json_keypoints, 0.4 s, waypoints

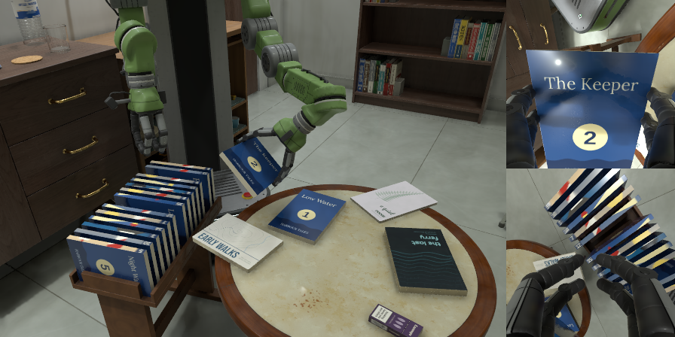R 519 -222 703, 20 -3 -98, -94 -29 -18, 14, tips 18 -15 146, 18 15 147, -18 16 147, -18 -16 147. L 514 65 610, -33 -63 -70, 59 44 -67, 126, tips 19 75 145, 18 -74 146, -18 -74 146, -18 75 145. Base. Camera 1478 -254 1150, -83 26 -49, 31 95 -4
{"right": {"points": [495.5, -217.9, 820.9, 535.2, -216.6, 706.4, 503.0, -226.6, 700.2], "thumb": [18.3, -15.4, 146.5], "index": [18.4, 14.9, 146.8], "middle": [-18.4, 15.6, 146.7], "ring": [-18.4, -15.6, 146.7]}, "left": {"points": [553.7, 140.0, 694.7, 556.8, 97.1, 561.0, 470.7, 32.3, 659.6], "thumb": [18.6, 75.2, 145.1], "index": [18.4, -73.6, 146.0], "middle": [-18.4, -73.6, 146.0], "ring": [-18.4, 75.1, 145.3]}, "base": [0.0, 0.0, 0.000]}

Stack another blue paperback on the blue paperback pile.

{"right": {"points": [533.9, -278.6, 781.2, 563.4, -286.1, 663.8, 529.1, -281.0, 660.0], "thumb": [18.3, -15.2, 146.4], "index": [18.4, 15.2, 146.5], "middle": [-18.4, 15.6, 146.1], "ring": [-18.4, -15.8, 146.9]}, "left": {"points": [571.3, 161.5, 689.2, 598.5, 161.8, 553.4, 499.4, 79.6, 603.7], "thumb": [18.5, 49.0, 151.1], "index": [18.4, -34.6, 152.0], "middle": [-18.4, -34.6, 152.0], "ring": [-18.4, 32.2, 151.4]}, "base": [0.1, -0.1, 0.000]}
